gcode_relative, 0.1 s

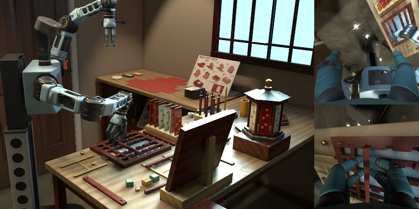R 392 -189 45, -26 -20 -95, 80 51 -32, 8, tips 19 -13 129, 19 12 129, -19 12 129, -19 -12 130. L 395 114 504, 0 0 -100, 0 -100 0, 112, tips 19 66 131, 19 -66 131, -19 -66 131, -19 66 131. Base. Camera 303 -1849 765, 17 94 -30, 98 -18 2

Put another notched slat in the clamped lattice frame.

T1 G91 G1 X0.0 Y0.2 Z-1.2 A0.0 B0.0 C0.0 S0.0
